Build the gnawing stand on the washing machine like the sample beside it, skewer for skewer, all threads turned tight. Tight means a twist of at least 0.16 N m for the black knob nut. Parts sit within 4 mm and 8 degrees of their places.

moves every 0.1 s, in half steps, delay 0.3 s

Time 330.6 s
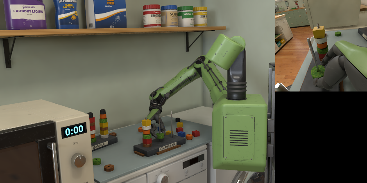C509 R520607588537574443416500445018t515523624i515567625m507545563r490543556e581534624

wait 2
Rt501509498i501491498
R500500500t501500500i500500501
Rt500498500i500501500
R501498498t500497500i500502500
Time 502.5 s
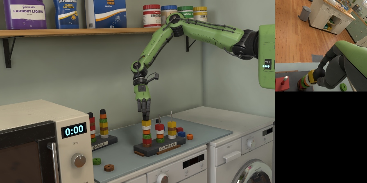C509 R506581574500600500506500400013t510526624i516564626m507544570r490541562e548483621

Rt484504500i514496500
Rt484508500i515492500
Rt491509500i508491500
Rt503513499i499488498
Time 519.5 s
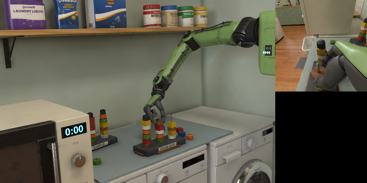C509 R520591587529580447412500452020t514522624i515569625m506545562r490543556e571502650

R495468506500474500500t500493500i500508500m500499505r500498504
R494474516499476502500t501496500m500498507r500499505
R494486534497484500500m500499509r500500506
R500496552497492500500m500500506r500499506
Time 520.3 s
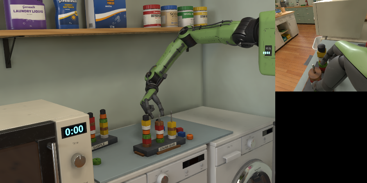C509 R519585595539579453424499435032t515515624i515579626m506543571r490542562e567497647

R556552582504502501500
R560550583504504501500
R563548583506504502500
R563544580507504504500
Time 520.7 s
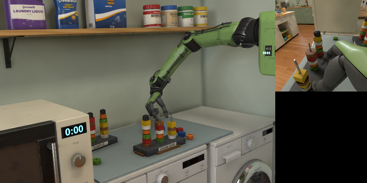C509 R526593612538579452424498435032t515515624i515579626m506543574r490540566e573504651

R558538571507504504500
R553532561507504504500
R541524548506504502500
R528516535504504501500
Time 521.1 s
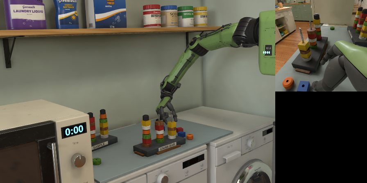C509 R539603630535582454422499438032t515515624i515579626m506543574r490540566e583510655

R514508517
R505504504
hold
hold
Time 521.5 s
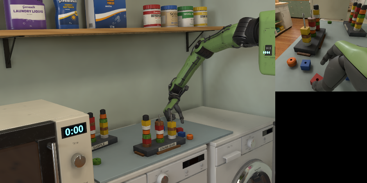C509 R548609641531585457419499441032t515515624i515579626m506543574r490540566e589514657

R500498500
hold
R501502498500502500500t500505500i500495500
R504510495498508499500
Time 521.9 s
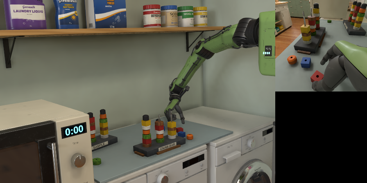C509 R549609642532584457419500441032t515515624i515579626m506543574r490540566e590514657

R507518495498516499500t500505500i500494500
R507524498498520499500t500504500i500494500
R506524500500520500500t500504500i500494500
R503524500500520500500i500494500
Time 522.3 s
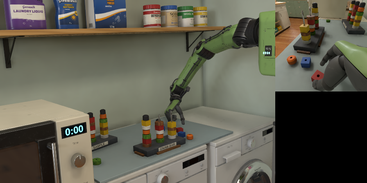C509 R549610641531584456418500443027t515518624i515576626m506543574r490540566e591515657

R501522498500518500500t500504500i500494500
R501516498500512500500t500504500i500494500
R500510500502508501500t500504500i500494500
Rt500502500i500496499
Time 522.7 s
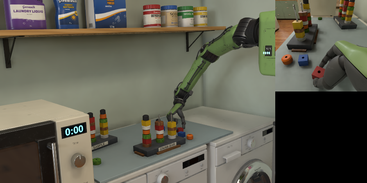C509 R550615641525583451411500455019t515522624i515569626m506543574r490540566e596519658

Rt500509498i501490497m500500498r500500498
Rt501515496i503485495m500500497r500500497
Rt501518495i503483494m500500497
Rt501519495i503482494m500500497r500500497
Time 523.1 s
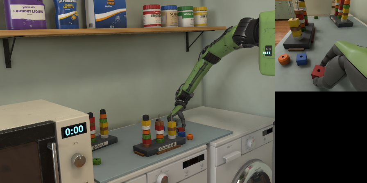C509 R550618641521584449408500461015t515524625i515565626m506543574r490540566e599522657

Rt501518495m500500497r500500497
Rm500500497
Rm500500497r500501497
hold
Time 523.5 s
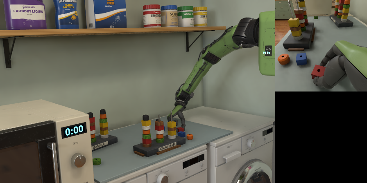C509 R550618641521584449408500461014t515525624i516564625m506544571r490540562e599522657

Rm500500497r500501497
hold
R501488498500494500500m500500497r500501498
R498470499500480500500
R488456487498468499500
R472448471497464497500m500501498r500501499
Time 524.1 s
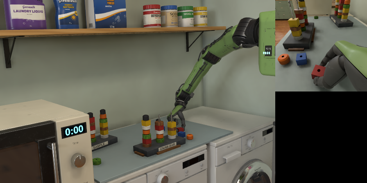C509 R550618641521584449408500461014t515525624i516564625m507544566r490541558e599522657

R455446454497468497500
R441446436496478499500
R435448426496484499500
R434448420497488497500
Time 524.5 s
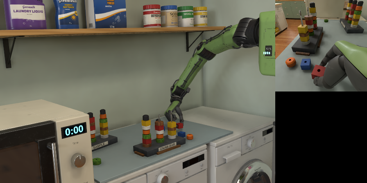C509 R548610638532583454417500444014t515525624i516564625m507544564r490542557e590515657

R434446420497488497500
R434444420498490499500
R437442420499490502500
R443440419500490503500
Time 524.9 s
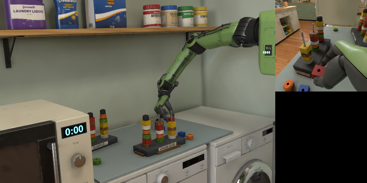C509 R534598623539581457426500432014t515525624i516564625m507545562r490543556e576506653

R450444423503492503500
R459448431503494503500
R469458441502496504500
R481470455502496504500
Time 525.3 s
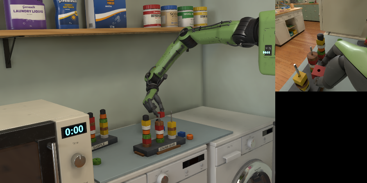C509 R521586606542582461432500427014t515525624i516564625m507545562r490543556e565497646

R491482471
R496492486
hold
hold
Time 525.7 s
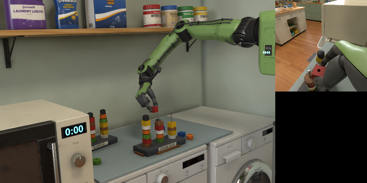C509 R514577593542584465435500424014t515525624i516564625m507545562r490543556e559489641

hold
R512504489500494500500
R524506478500488500500
R528506477500486500500
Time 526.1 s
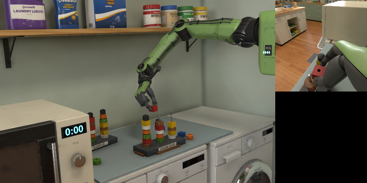C509 R513576591542584465435500424014t515525624i516564625m507545562r490543556e559488640

R524506481500490500500
R515506489
R505506497500502500500
R500506500500504500500t502518495
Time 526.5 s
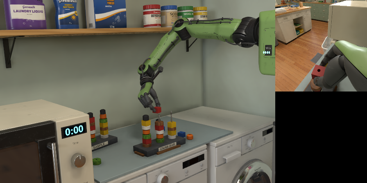C509 R517577588544584468441500420014t515525624i516564625m507545562r490543556e558488639

R500508500500506500500
R500508500498506499500
R500508500500506500500
R500506500500506500500
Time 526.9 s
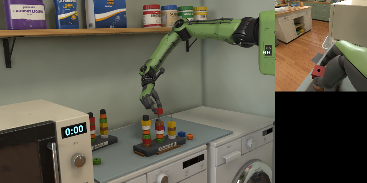C509 R519578587544584468440500420014t515525624i516564625m507545562r490543556e558488640

R501502498500502500500
R500500500
hold
R500502500500502500500
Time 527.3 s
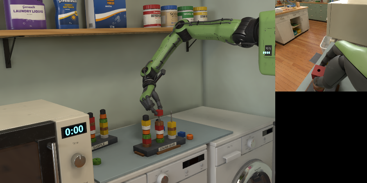C509 R519580587543584465437500422014t515525624i516564625m507545562r490543556e559489641

R502510501500508500500
R502518501500514500500
R503526500500520500500
R502528501500524500500
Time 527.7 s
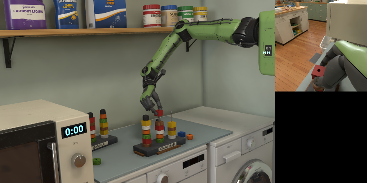C509 R519580587542584465436500423014t515525624i516564625m507545562r490543556e560490641

R502524501500520500500
R502516501500514500500
R500508500
hold
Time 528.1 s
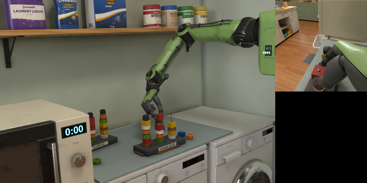C509 R519586587537584459425500434014t515525624i516564625m507545562r490543556e563494644

hold
R501500498500500500500
R500500500
Rt501509498i501491498
Rt499500500i500499500
